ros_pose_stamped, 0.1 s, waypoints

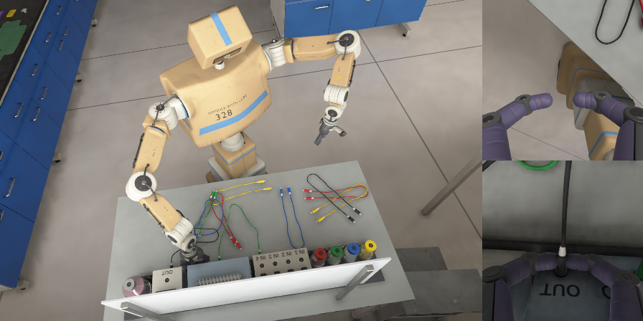R 428 -480 39, 10 -6 -99, 46 89 0, 6, tips 0 -12 128, 0 10 129. L 337 294 172, -13 -3 -99, 24 -97 0, 21, tips 0 19 130, 0 -19 131. Base. Camera 875 -434 1312, -50 27 -83, 58 81 -9
right_pose: {position: {x: 0.4277, y: -0.4798, z: 0.0388}, orientation: {x: 0.238, y: 0.970, z: -0.016, w: 0.058}}
right_gripper: {position: 0.0059}
right_thumb: {thumb_x: 0.0000, thumb_y: -0.0124, thumb_z: 0.1285}
right_index: {index_x: 0.0000, index_y: 0.0102, index_z: 0.1291}
left_pose: {position: {x: 0.3368, y: 0.2945, z: 0.1716}, orientation: {x: 0.990, y: 0.120, z: -0.067, w: 0.009}}
left_gripper: {position: 0.0214}
left_thumb: {thumb_x: 0.0000, thumb_y: 0.0194, thumb_z: 0.1302}
left_index: {index_x: 0.0000, index_y: -0.0186, index_z: 0.1306}
base: {forward: 0.0000, left: 0.0000, turn_left: 0.000}

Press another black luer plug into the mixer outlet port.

right_pose: {position: {x: 0.4317, y: -0.4805, z: 0.0396}, orientation: {x: 0.245, y: 0.967, z: -0.017, w: 0.066}}
right_gripper: {position: 0.0000}
right_thumb: {thumb_x: 0.0000, thumb_y: 0.0052, thumb_z: 0.1159}
right_index: {index_x: 0.0000, index_y: -0.0168, index_z: 0.1077}
left_pose: {position: {x: 0.3370, y: 0.2935, z: 0.1718}, orientation: {x: 0.990, y: 0.120, z: -0.067, w: 0.009}}
left_gripper: {position: 0.0216}
left_thumb: {thumb_x: 0.0000, thumb_y: 0.0196, thumb_z: 0.1303}
left_index: {index_x: 0.0000, index_y: -0.0189, index_z: 0.1308}
base: {forward: 0.0002, left: 0.0002, turn_left: 0.001}
